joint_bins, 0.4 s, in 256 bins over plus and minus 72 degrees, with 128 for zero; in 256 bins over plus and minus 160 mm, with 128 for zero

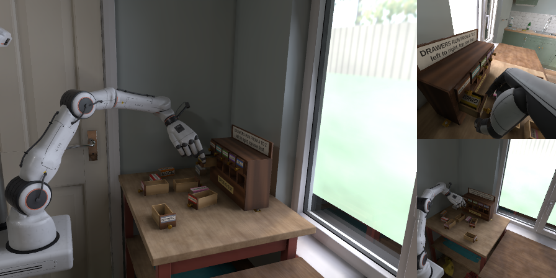R joints -27 28 74 -73 91 109, 750 158 134, 47 3 -88, 4 -100 -1, 42, tips 21 23 176, 21 111 178, 9 63 96, -14 59 84, -31 57 78. Torso joints 375. Base. Camera 192 -1229 600, 39 89 -25, 92 -39 3

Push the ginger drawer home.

125 110 158 135 100 133 80 128 128 128 129 127 128 128 127 133 128 128 132 128 128 129 128 128 128 128
